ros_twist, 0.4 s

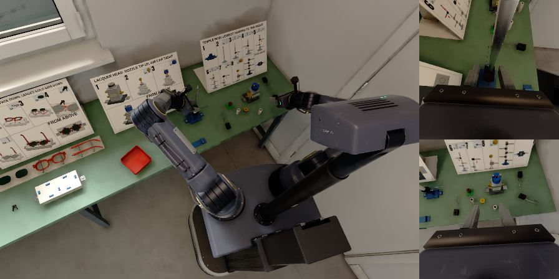R 469 -233 966, 65 14 -74, 21 -98 0, 42. L 573 132 844, 18 -69 -71, -97 -25 0, 40. Base. Camera -127 377 1949, 40 -22 -89, -26 -96 11

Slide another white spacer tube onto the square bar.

right_twist: {linear: {x: 0.000, y: 0.000, z: 0.000}, angular: {x: 0.00, y: 0.00, z: 0.00}}
right_gripper: {position: 0.042}
left_twist: {linear: {x: -0.043, y: 0.058, z: 0.042}, angular: {x: 0.00, y: 0.00, z: 0.04}}
left_gripper: {position: 0.040}
cmd_vel: {linear: {x: 0.000, y: 0.000}, angular: {z: 0.000}}
